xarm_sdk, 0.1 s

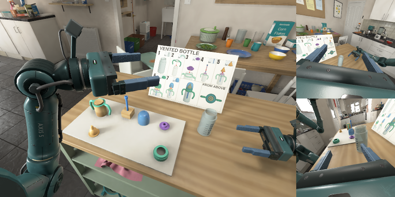R 512 -227 93, 0 100 -10, 100 0 -1, 90. L 406 117 379, 60 -79 -7, -80 -60 -6, 110. Base. Head 16 38. Camera 112 23 530, 76 21 -62, 27 -96 0
right.set_servo_cartesian([512.4, -227.4, 93.0, -176.8, -84.4, 86.7])
right.set_gripper_position(698)
left.set_servo_cartesian([406.1, 117.2, 379.2, -139.7, -84.7, -93.2])
left.set_gripper_position(850)
base.move(0.0, 0.0, 0.0)
head.move(15.8, 38.3)

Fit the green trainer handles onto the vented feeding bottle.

right.set_servo_cartesian([512.2, -203.8, 79.7, -177.2, -84.5, 87.1])
right.set_gripper_position(649)
left.set_servo_cartesian([406.2, 117.5, 379.1, -139.8, -84.7, -93.1])
